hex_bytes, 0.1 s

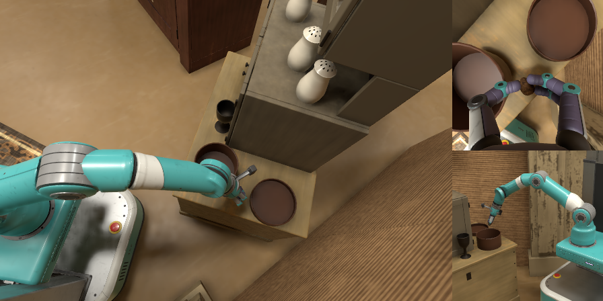R 123 732 181, 40 91 13, 49 -9 -87, 12, tips 0 -16 108, 10 6 109, -10 15 109. Camera 823, 11 92 38, 99 -12 0

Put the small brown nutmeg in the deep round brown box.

8316F97EF7FA7F4747FFF800800800800800800800800800
